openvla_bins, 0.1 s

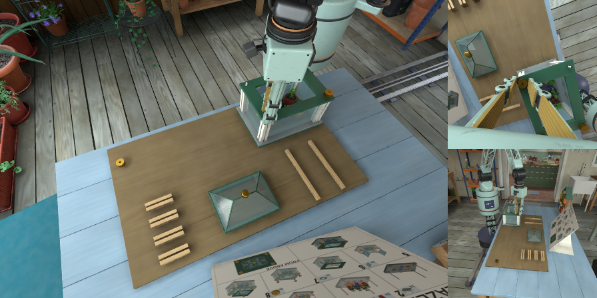R 127 -107 645, 0 50 86, 7 -86 50, 34. Base. Camera 680, -1 -50 -86

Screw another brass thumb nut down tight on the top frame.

128 128 128 128 112 101 50 128 128 128
